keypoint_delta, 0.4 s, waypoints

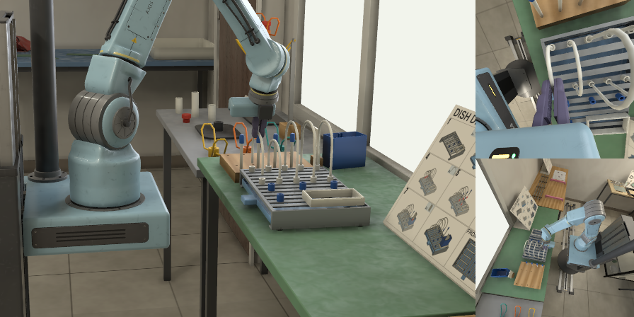R 61 408 1848, -6 94 33, 98 0 20, 5. Base. Camera 538, 1 25 97, 100 -2 0

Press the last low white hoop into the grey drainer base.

R500517501506500501496500499 B500500500
